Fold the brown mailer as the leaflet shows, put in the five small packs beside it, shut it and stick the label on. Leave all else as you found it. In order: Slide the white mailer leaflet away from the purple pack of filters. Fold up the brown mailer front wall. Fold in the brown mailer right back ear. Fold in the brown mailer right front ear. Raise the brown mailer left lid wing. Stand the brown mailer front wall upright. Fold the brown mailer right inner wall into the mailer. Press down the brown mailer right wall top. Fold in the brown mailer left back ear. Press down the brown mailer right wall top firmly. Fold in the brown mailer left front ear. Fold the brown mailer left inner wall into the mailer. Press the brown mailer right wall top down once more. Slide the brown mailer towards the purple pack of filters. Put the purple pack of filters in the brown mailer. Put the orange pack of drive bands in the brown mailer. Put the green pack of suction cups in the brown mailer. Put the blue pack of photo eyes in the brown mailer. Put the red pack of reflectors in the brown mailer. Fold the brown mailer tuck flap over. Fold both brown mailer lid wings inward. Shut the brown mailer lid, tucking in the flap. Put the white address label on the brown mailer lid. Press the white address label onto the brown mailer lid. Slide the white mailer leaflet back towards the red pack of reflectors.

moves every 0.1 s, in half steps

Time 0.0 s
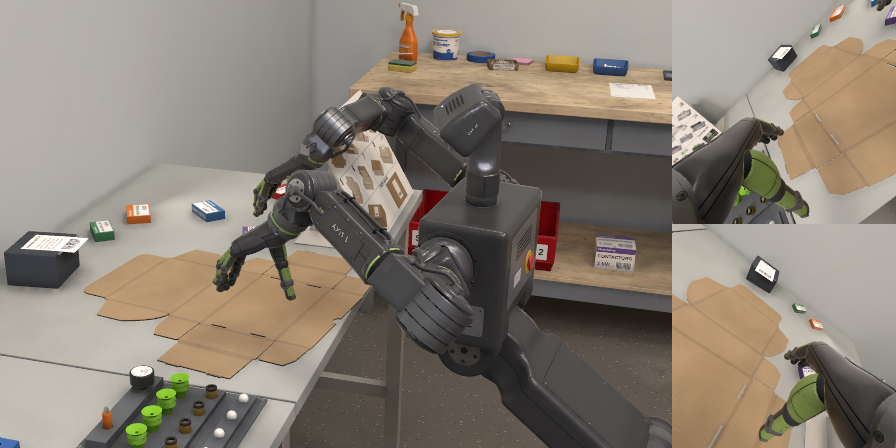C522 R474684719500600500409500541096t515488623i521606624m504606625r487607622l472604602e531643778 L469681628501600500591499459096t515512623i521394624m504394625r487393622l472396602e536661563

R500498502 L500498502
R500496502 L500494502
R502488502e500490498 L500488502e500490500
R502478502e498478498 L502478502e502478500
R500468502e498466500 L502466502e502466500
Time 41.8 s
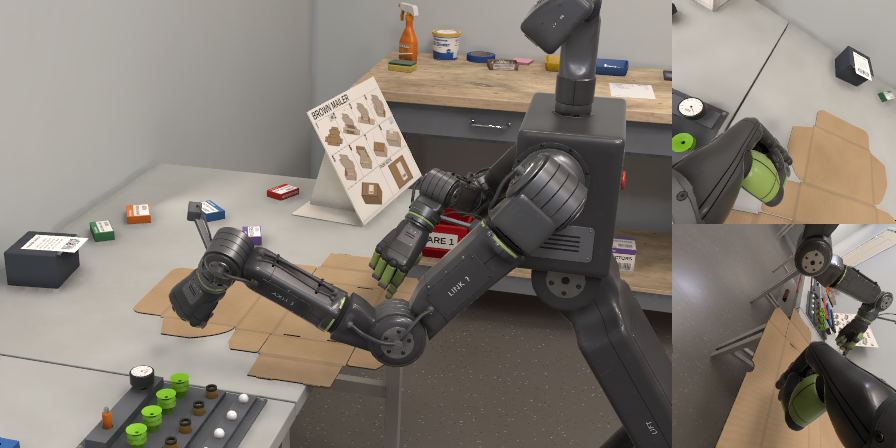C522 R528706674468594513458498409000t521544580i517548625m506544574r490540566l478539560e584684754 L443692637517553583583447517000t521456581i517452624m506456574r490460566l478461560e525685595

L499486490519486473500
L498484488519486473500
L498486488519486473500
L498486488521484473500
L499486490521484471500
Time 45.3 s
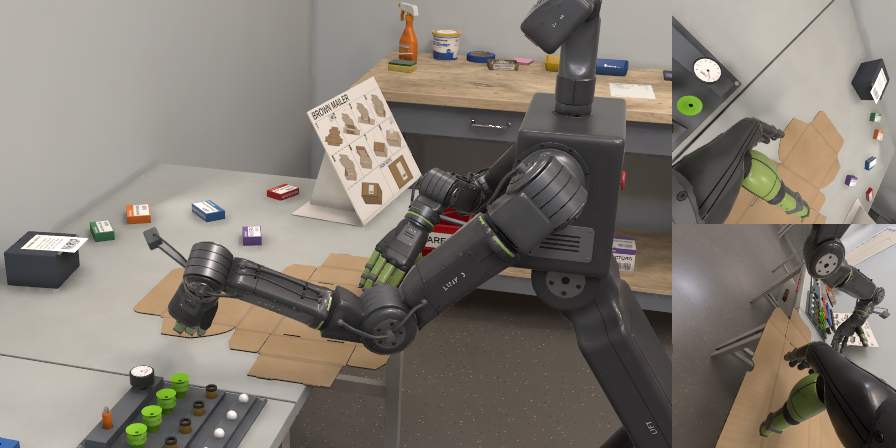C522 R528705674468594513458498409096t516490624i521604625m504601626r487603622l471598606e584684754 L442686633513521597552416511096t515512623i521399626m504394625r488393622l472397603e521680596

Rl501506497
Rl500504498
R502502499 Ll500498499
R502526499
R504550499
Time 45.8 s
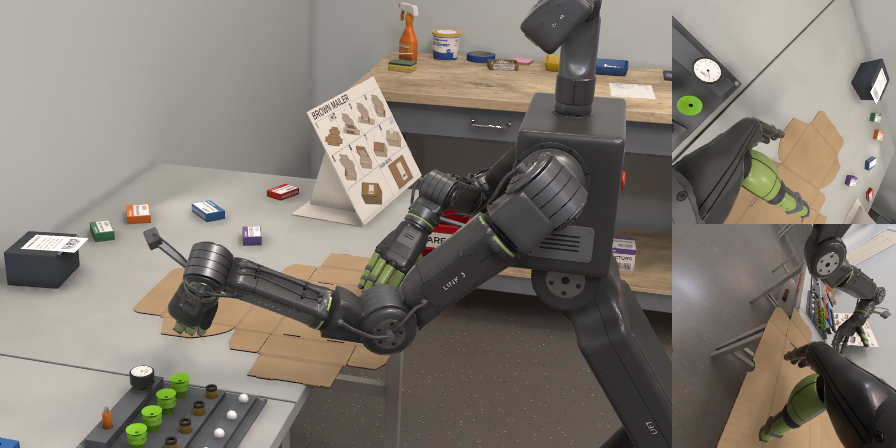C522 R528708674468594513458498409096t515487623i521604625m504606626r487607622l472604602e585684754 L442686633513521597552416511096t515512623i521399626m504394625r488393622l472396602e521680596

R504548501
R504534501
R502526501
R502526501 L501502502
R502518501i500502499 L498520515500502494500
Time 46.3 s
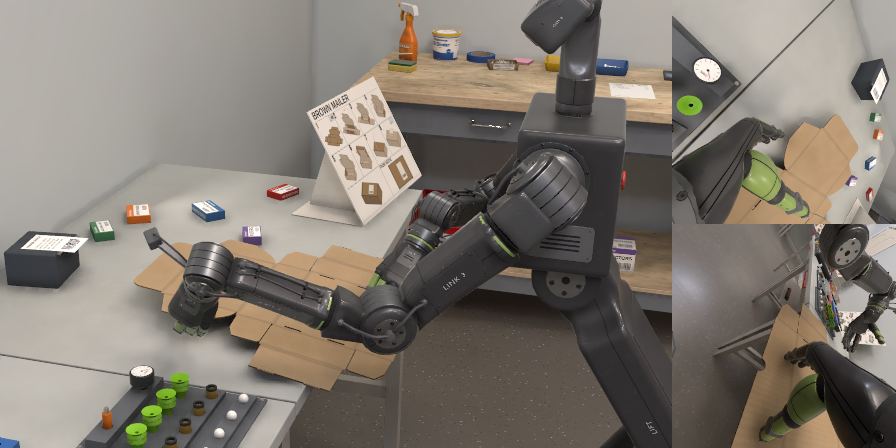C522 R528718674468594513458498409096t515487623i521604625m503607625r487607622l472604602e590686754 L442686633513521597553416511096t515512623i521399626m504394625r488393622l472395602e521680596

R502506499 L496540528498502486500
L494550535499502482500e488482508
Rm501500500 L494546535499502484500e485482498
L502528541e495494504
L512508547e505508511
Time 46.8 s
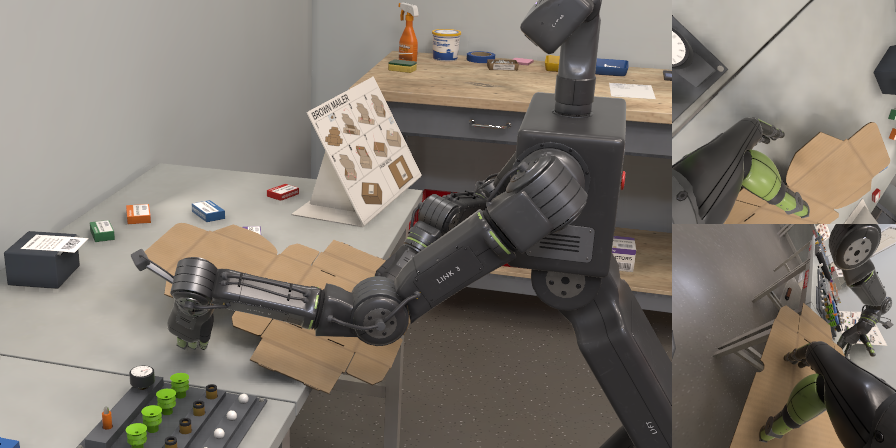C522 R528719674468594512458498409096t515487623i521602625m504607625r487607622l472604602e590687754 L440698643518519597541410510096t515512623i521399626m504394625r488393622l472395602e518677598

Rm501500500 L518498553e509510510
L518498553e508510506
L517498551e506508505
R502498499500498500500m501499500 L516498547e504506505
R502488499 L511496530500500500500e501500504
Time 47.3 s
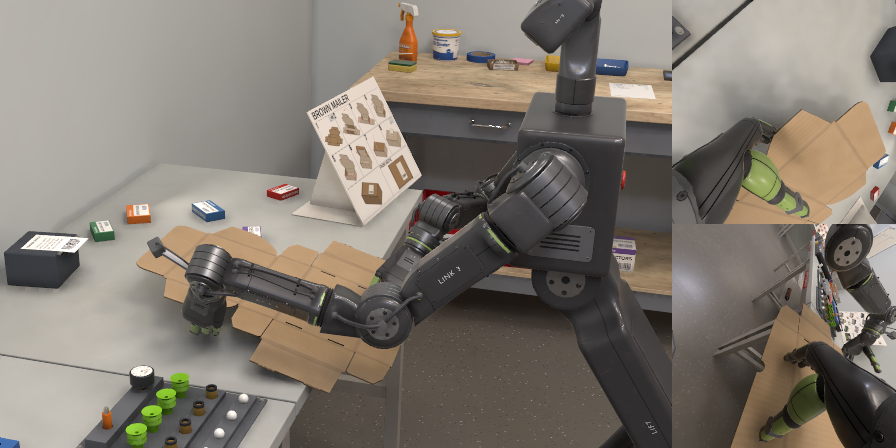C522 R528719674468594512458497409096t515487623i521602625m504607625r487607622l472604602e591686754 L444698657517519597542410511096t515512623i521399626m504394625r488393622l472395602e521680600

R502476499500500500500 Li500495498e499498502
R500470500
R496470501501500502500 Li501494498
R473468506502496508500m499500500 Li501493498
R444468515506494513500
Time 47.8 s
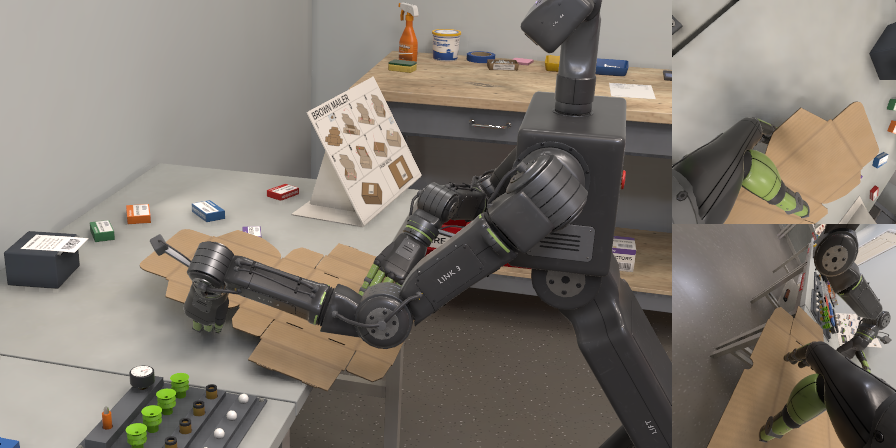C522 R525712675466593512459497409096t515487623i521602625m504606625r487607622l472604602e587684755 L445698658517519597541410511096t515512623i521395624m504394625r488393622l472395602e521680600

R422480519506492513500 Li500496498
R412492520503492512500
R408496521503494510500
R414498519503494510500 Li500501501
R447510512 Li500502501
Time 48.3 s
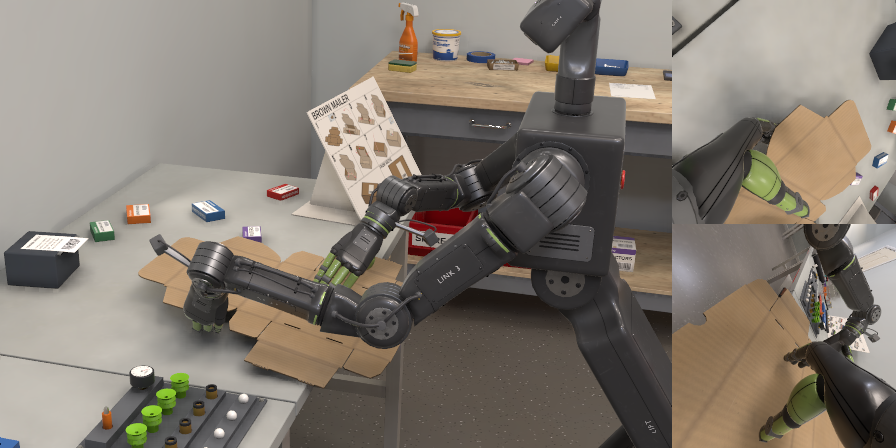C522 R501709680456589513466497406096t515487623i521602625m504606625r487607622l472604602e576679754 L444698658517519597541410511096t515512623i521391622m504394625r488393622l472395602e521680600

R485524505 Li500503501
R502530501 Li500503501
R504528501 Li500502501
R504522501 Li500503501
Rt503501500i502505498
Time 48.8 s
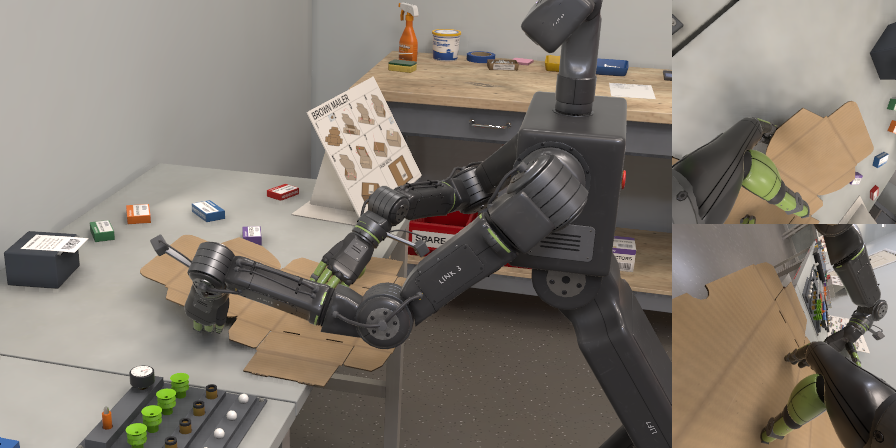C522 R499714680454588513466496406096t512487622i519602625m504606625r487607622l472604602e577680753 L445698658517519597541410511096t515512623i521393624m504394625r488393622l472395602e521680600

Rt504502501i503506498
Ri504507498
Rt505502501 Li501503501
R504514501i504506498 Li501504501
R504516501t506502501i503503499 Li501505502
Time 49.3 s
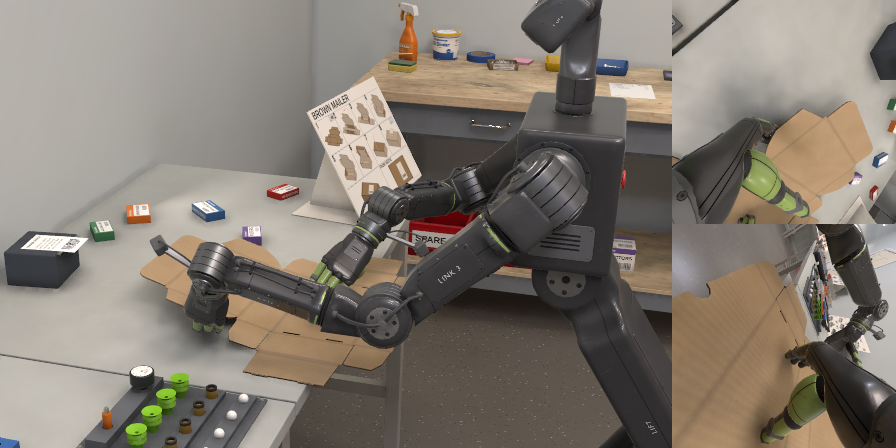C522 R499715680454588514466497406096t512486622i521608623m504606625r487607622l472604602e576680753 L445698658517519597541409510096t515512623i521395624m504394625r488393622l472395602e521680600

R504518501 Li501507502
R505518503499500498500t507504502i503501500 Li501507502
Rt508504502i503500500 Li500505501
Li500503501
Rt509504502i503498501 Li500503501
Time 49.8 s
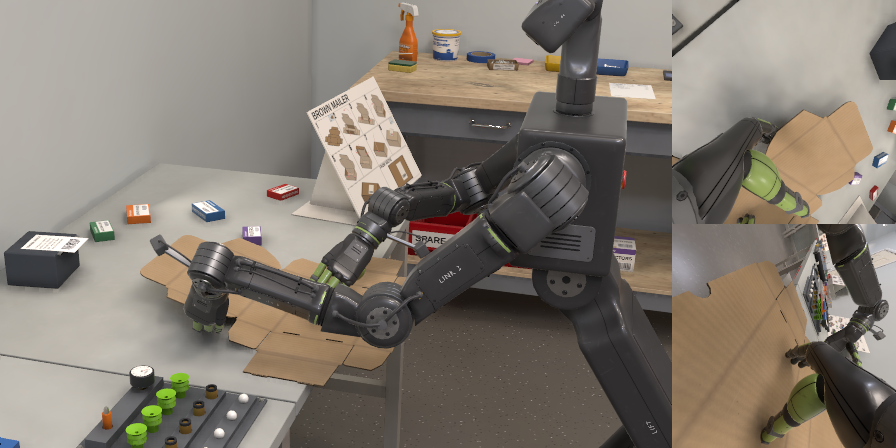C522 R499715680454588514466497406096t512487622i521609623m504606625r487607622l472604602e576680753 L445698658517519597541410511096t515512623i521401626m504394625r488393622l472395602e521680600

hold
R505522503501500498500t510505502i503497501 Li500504501
R505524503t510505502 Li500504501
Rt511505502i503496502 Li500504501
Rt511506502
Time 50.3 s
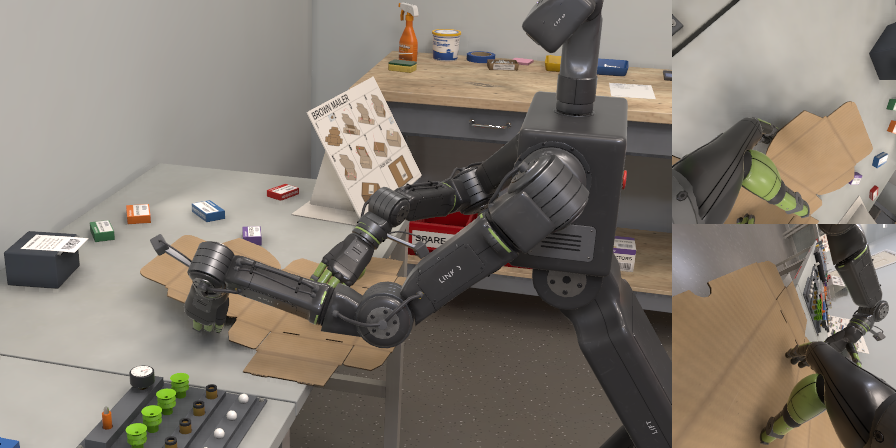C522 R499715680453587514466497406096t513486622i521609623m504606625r487607622l472604602e576680753 L445698658517519597541410511096t515512623i521402626m504394625r488393622l472395602e521680600

Ri503495502
Rt512507502i503495502 Li500502500
Ri503494502
hold
Rt513509502i503493502 L502496501501500502500i500503501
Rt513509503i503493503 L514486498506504513500e513518481
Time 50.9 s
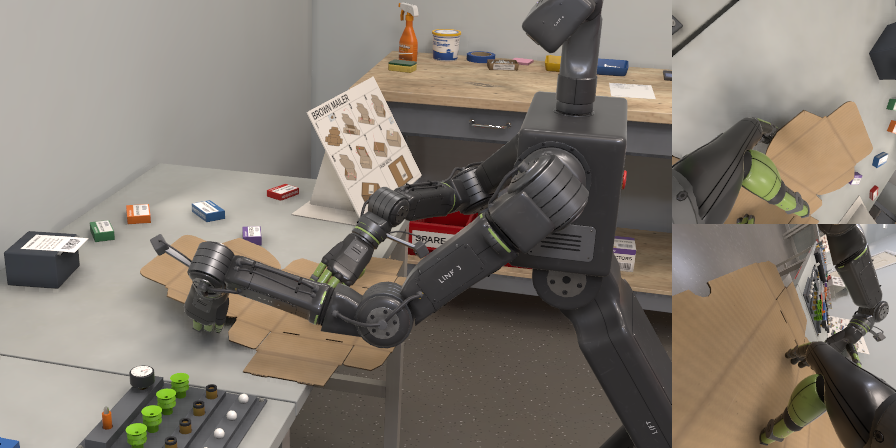C522 R499715680453587514467497406096t513485622i521608623m504606625r487607622l472604602e576680753 L445698658517519597542410510096t515512623i521402626m504394625r488393622l472395602e521680600

Rt513510503i503492503 L529476498509508524500e530532466
Rt513511503 L539472497513510530500i500503501e538538468
Rt513510503i503491503 L541472496515510529500
L540474494516510526500i499504500
Rt514509502 L539476491519512523500i498505501
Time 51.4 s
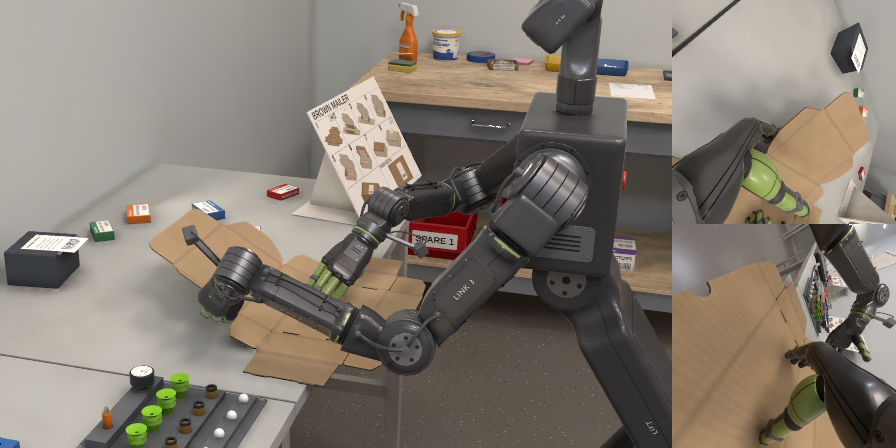C522 R499715680453587514467497406096t514485622i521608624m504606625r487607622l472604602e576680753 L453691656520513597563423498096t515512623i522398625m504394625r488393622l472395602e531689593

Rt514509502i502491503 L538478489521514523500
R507526504t514508502i502490503 L538478489522514525500i498507502
L538478489520514525500i498510502
Rt514507502 L537480491519514523500
Rt514506501 L533486492519516523500i499511502
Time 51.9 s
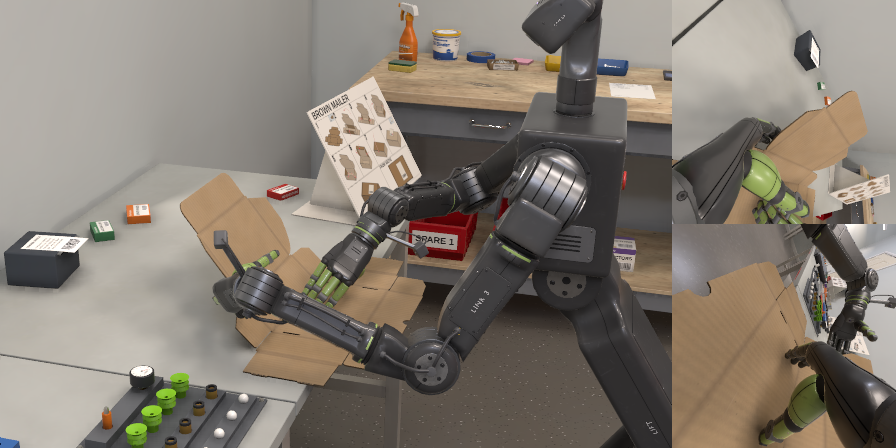C522 R498714680453587513467497406096t514484621i521607624m504606625r487607622l472604602e576680753 L463684652529502596578442478096t515512623i520399625m504394625r488393622l472395602e540695590

Ri502489503 L531496493519520523500i499511503
Rt513507501 L531500493519524523500i500511503
Rt514506501 L531500493518524524500
Rt512506501i502487503 L531500493518522524500i501505501
Rt509506502i502486504 L531500491518522524500i501502500
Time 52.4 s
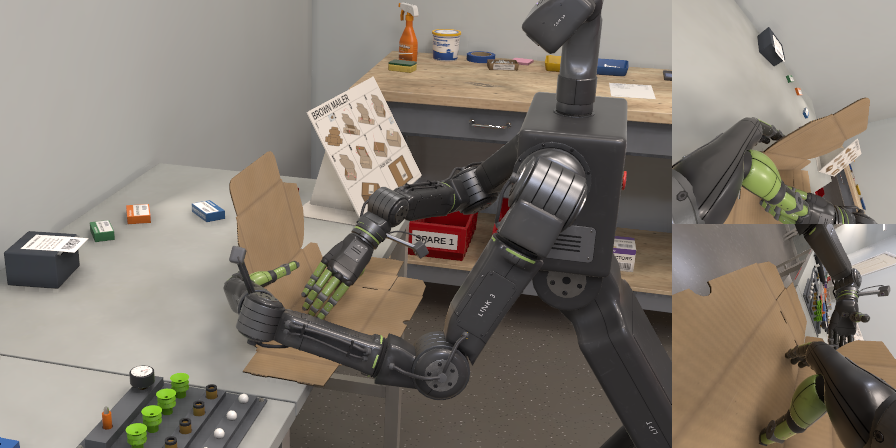C522 R498715680453587513467497405096t514485621i521607623m504606625r487607622l472604602e576680753 L471684648545496589583466456096t515512623i520406627m504394625r488393622l472395602e542697590

Rt506507502i502485504 L531500491518522524500i501500500
Rt504508502i502484504 L531500491516522525500i501500500
Rt507507502i503485504 L532502495514522527500
Rt502508502 L534508496511520530500i501501500
Rt506508502 L535510498512518532500i500501500
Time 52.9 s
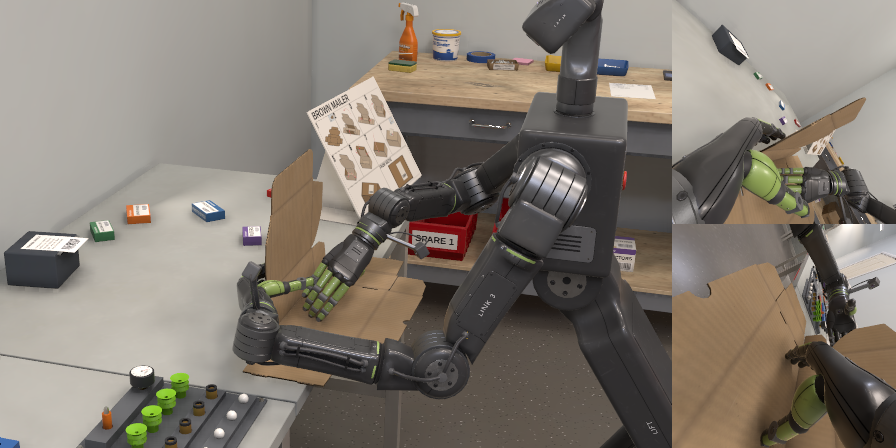C522 R499715679453587512467495406096t512484621i520606624m504606625r487607622l472604602e577680753 L479685646562498579578493438096t515512623i521402626m504394625r488393622l472395602e542697590

Rt502508502 L535512498512518532500i500501500
Rt507507502 L534510500510518533500i500503501
Rt503507502i504484504 L529508500508516527500i500503501e498498494
Rt508506502 L506502500502504506500e499496482
L482494501494490481500i500502500e499496482
